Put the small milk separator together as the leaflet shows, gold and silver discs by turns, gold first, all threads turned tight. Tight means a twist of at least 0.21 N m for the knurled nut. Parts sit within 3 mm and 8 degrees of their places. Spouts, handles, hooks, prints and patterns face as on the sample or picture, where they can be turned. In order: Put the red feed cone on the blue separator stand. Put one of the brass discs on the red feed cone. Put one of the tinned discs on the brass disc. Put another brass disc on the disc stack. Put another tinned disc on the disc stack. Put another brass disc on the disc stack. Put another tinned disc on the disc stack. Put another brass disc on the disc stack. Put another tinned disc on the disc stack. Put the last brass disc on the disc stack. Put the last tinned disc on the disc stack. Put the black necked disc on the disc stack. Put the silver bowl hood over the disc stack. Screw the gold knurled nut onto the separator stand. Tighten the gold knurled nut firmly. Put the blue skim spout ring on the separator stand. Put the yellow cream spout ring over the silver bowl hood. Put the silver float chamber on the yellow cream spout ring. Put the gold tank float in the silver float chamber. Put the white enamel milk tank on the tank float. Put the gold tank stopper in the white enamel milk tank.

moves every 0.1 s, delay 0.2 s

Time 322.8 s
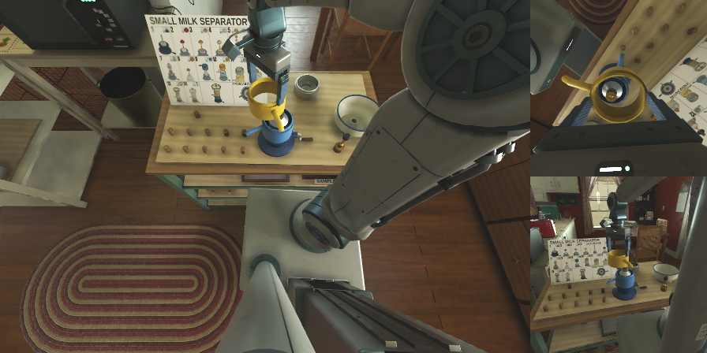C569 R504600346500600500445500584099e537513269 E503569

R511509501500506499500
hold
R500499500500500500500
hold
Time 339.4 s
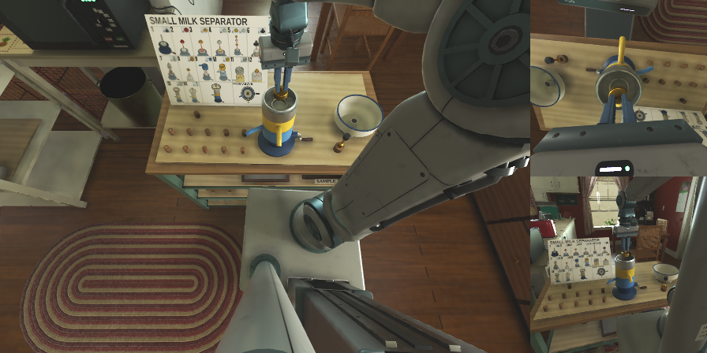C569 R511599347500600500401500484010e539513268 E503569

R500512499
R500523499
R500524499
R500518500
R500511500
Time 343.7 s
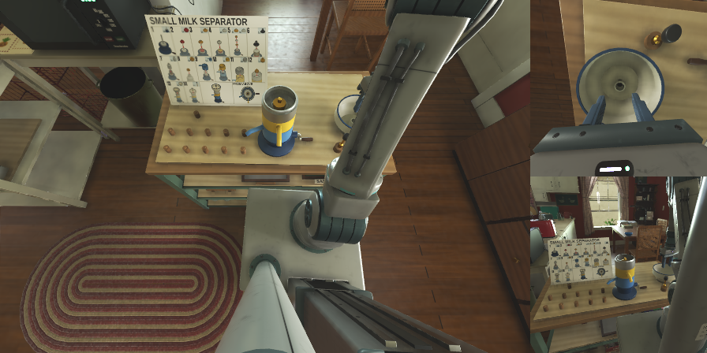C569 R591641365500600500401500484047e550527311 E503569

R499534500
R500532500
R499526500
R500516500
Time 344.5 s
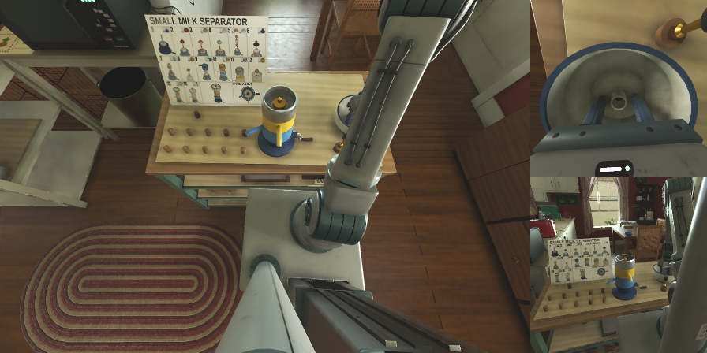C569 R590660365500600500401500484047e554534321 E503569

hold
hold
hold
hold
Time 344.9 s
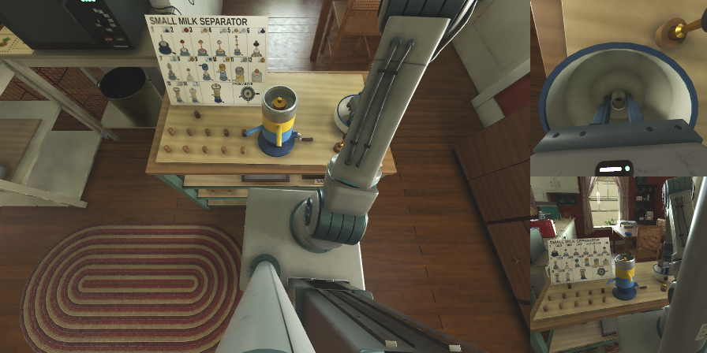C569 R590660365500600500401500484027e554534321 E503569

hold
R499484500
R497467499
R491453498
R485449496
R478448495
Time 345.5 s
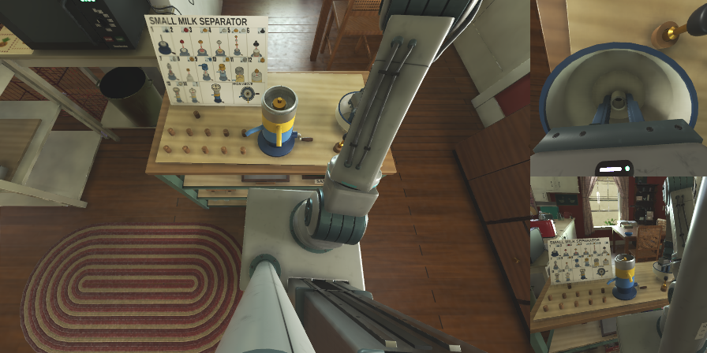C569 R590651364500600500401500484027e550529314 E503569

R474450494
R469454493
R466457492
R463459491
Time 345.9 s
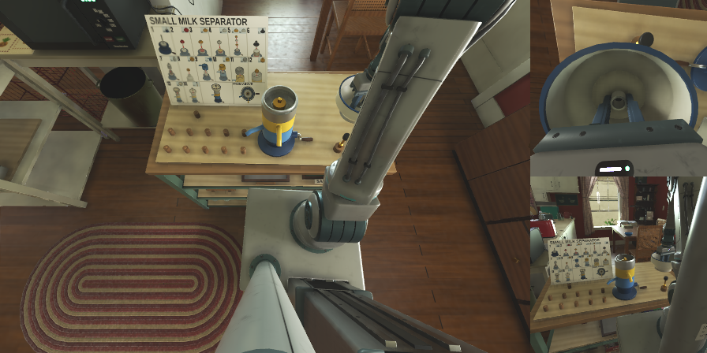C569 R580630362500600500401500484027e544520298 E503569

R461461491
R459463491
R457465491
R455468491
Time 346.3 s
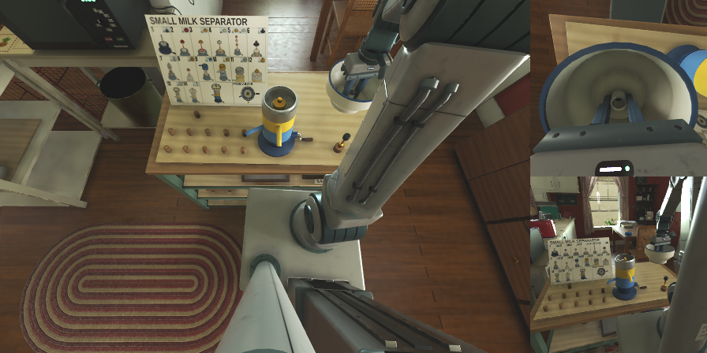C569 R564614359500600500401500484027e541515281 E503569

R454470490
R453472490
R451474490
R450478490
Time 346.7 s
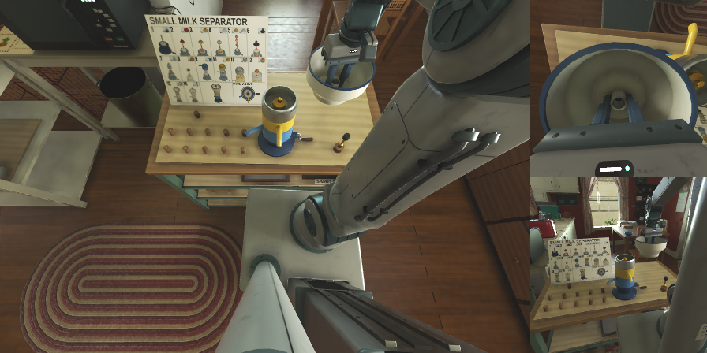C569 R543599354500600500401500484027e541513270 E503569

R449482489
R449491488500500500500
R451500489
R465511493
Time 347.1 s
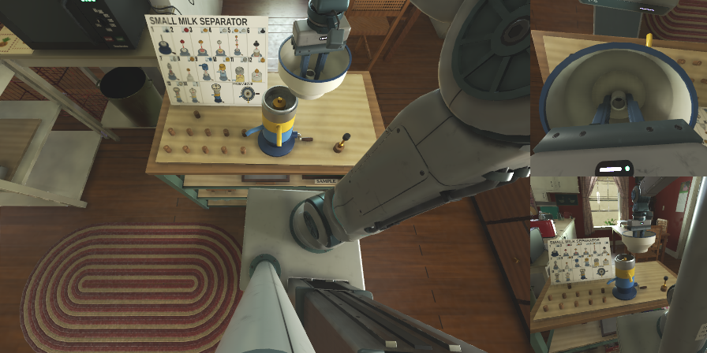C569 R524592350500600500401500484027e540512265 E503569

R480517496
R493514498
hold
hold
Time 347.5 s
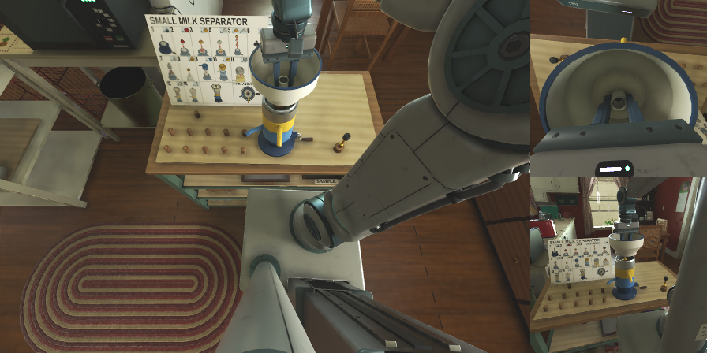C569 R511598347500600500401500484027e539513267 E503569

hold
hold
R500505500
R500511500
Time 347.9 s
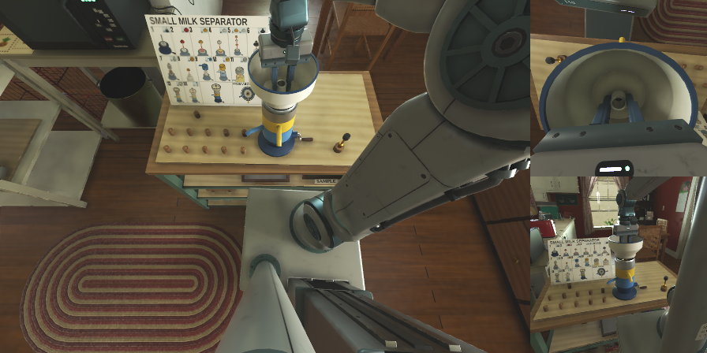C569 R511598347500600500401500484027e539513267 E503569

R500512501
R500509501
R501506500
R500503499
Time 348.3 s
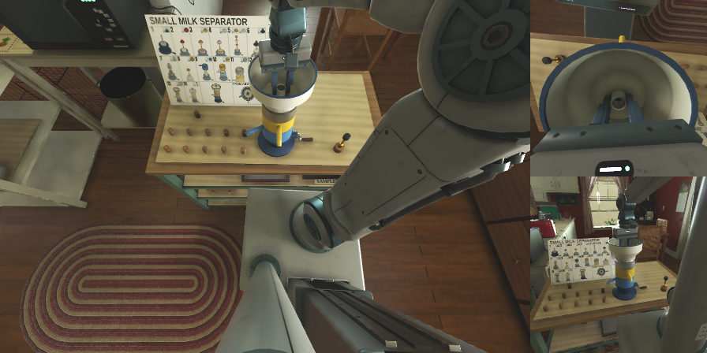C569 R511602347500600500401500484027e538513269 E503569

R500501500501500500500
R500500500501500500512
hold
hold
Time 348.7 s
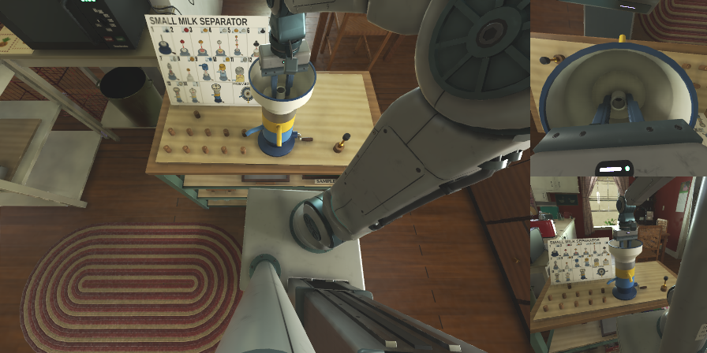C569 R511603347500600501401500484039e538513269 E503569

hold
R500484500
R500466500
R500456500
R503457499
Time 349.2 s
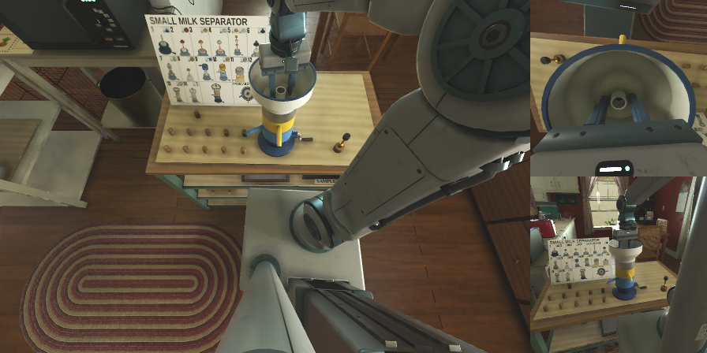C569 R511599347500600501401500484039e539512267 E503569

R515467498
R531477495
R546487493
R554492492e514501483
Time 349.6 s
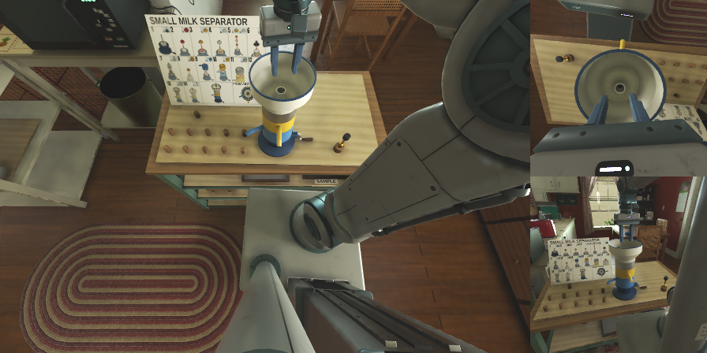C569 R515583346500600501401500484039e542512261 E503569

R557499491499500500500
R556506490
R555515491
R552523492
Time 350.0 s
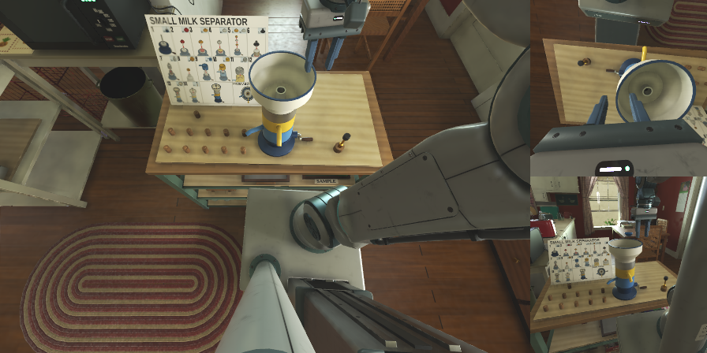C569 R537581343499600500401500484039e546513255 E503569

R548531493500499500500
R542538493500499500503
R535545494
R528550496
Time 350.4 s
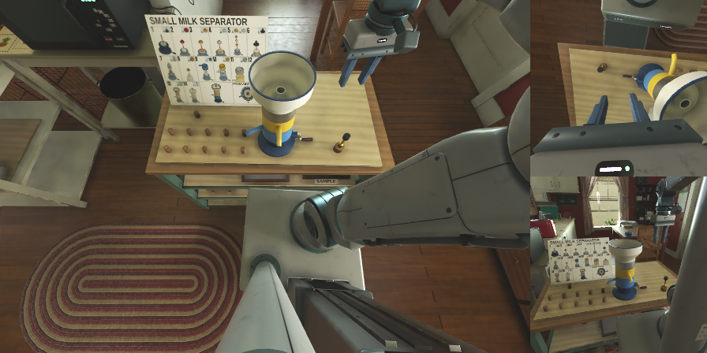C569 R559591340499600500401499483039e547513255 E503569

R521553497
R516554497
R512556498
R508555499
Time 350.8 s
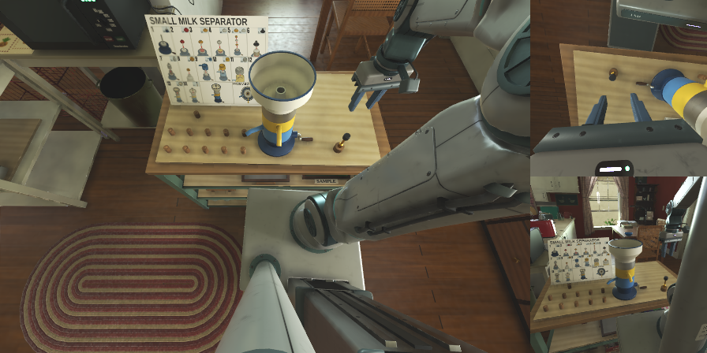C569 R570613338499600500401499483042e545513266 E503569

R504547500
R502536499
R500520499
R500507500
